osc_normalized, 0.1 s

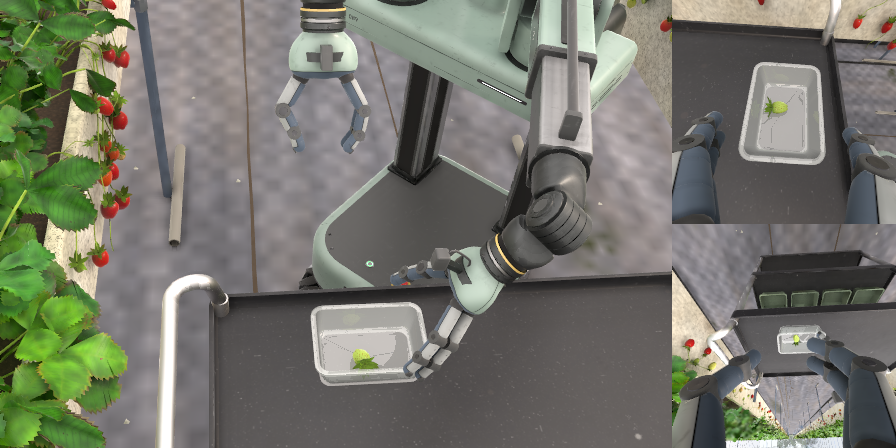R 655 115 1079, 33 33 -88, -71 70 0, 50, tips 0 -34 146, 12 33 147, -12 33 147. L 728 333 934, 46 -45 -77, -70 -71 0, 126, tips 0 75 145, 12 -74 147, -12 -74 147. Camera 1291 592 1786, -55 -38 -74, -62 78 6

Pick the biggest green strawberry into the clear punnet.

[0.000, 0.000, 0.000, 0.000, 0.000, 0.000, 0.20, 0.000, 0.000, 0.000, 0.000, 0.000, 0.000, 0.000, 0.000, 0.000, -0.027, 0.026, 0.063, 0.000, 0.000, 0.000, -1.00, 0.000, 0.000, 0.000, 0.000, 0.000, 0.000, 0.000, 0.000, 0.000]
